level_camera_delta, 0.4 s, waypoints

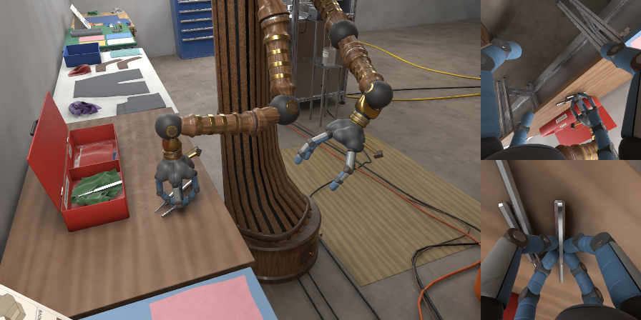R -229 731 972, 0 100 0, 12 0 -99, 17, tips 0 -20 175, 16 2 174, 2 17 174, -17 -2 174. L 232 608 959, -57 81 -15, 29 2 -96, 160, tips 0 89 179, 90 0 179, 0 -90 179, -90 0 179. Base. Camera 1599, -2 51 86, 100 3 0

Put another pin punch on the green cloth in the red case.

R499489500500500500483t500506497i489498493m498488493r513502493 L500500500500500500499t500500500i501500499m500501500r500500499 B500500500
